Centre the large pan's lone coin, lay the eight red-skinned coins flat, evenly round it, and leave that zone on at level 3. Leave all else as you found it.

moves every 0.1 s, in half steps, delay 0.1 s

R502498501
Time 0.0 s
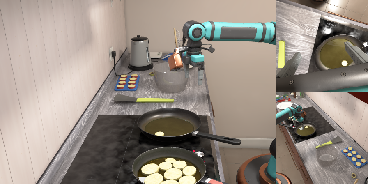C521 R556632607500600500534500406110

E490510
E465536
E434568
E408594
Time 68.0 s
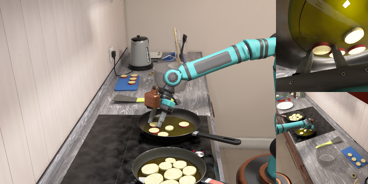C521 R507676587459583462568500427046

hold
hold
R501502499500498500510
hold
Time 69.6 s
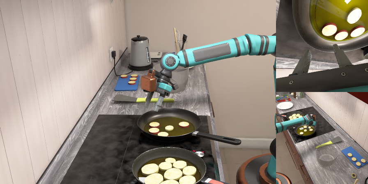C521 R504657596457583464563500423056

R461450617500522500500
R460462622502524501504
R459476624502526501500
R459482625501528503500
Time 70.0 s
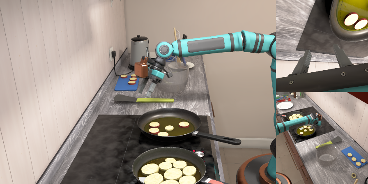C521 R496648618452583471552500414060

R459488627501530503500
R459492627502530501500
R457496626500532500500
R457496627500532500500
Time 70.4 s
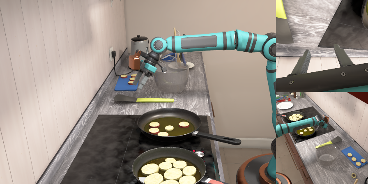C521 R487646644447583481533499406060

R460498628501532503500
R462498629501532502500
R465498627501534502500
R465498630502534500500
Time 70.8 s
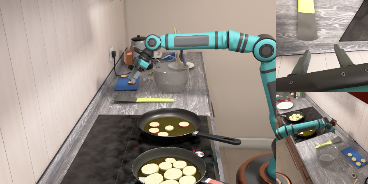C521 R481647665444582490516499401060

R468498631502534500500
R472496630502534502500
R476498631502534502500
R482496633502534502500
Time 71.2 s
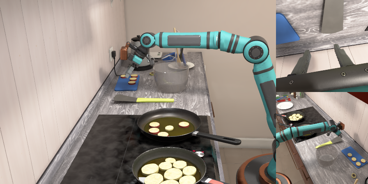C521 R475647689443582503495500400060

R487498633502532502500
R494496634500532502500
R500496632500532502500
R506498632502530501500
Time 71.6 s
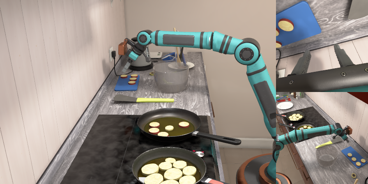C521 R472646716445582515472499404060

R516498633502530501500
R524498631502528499500
R532500629502528499500
R536508629503526501500
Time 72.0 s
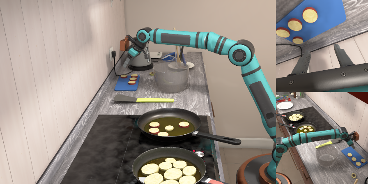C521 R475647738448582524457500410060

R537522624501524502500
R537538617501524502500
R530562601500522500500
R525580582502518499500
